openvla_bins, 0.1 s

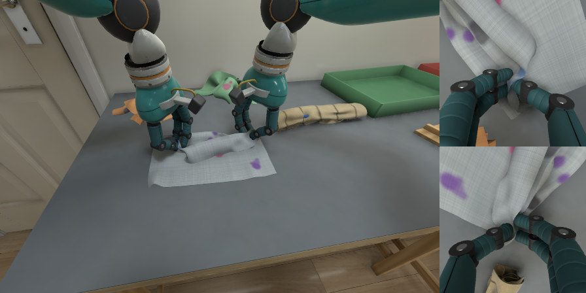R 71 -32 412, -9 68 73, -69 -57 45, 0, tips 0 -8 143, 12 9 146, -12 9 145. L -93 -6 384, 6 66 75, -44 69 -58, 0, tips 0 5 143, 12 -8 145, -12 -7 145. Base. Head -8 42. Camera 270, 0 -74 -67

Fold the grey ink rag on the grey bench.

128 128 128 128 127 129 0 128 121 131 128 134 130 128 133 130 128 129 128 129 128 128 0 128 136 131 128 122 130 128 122 130 128 128 128 128 128
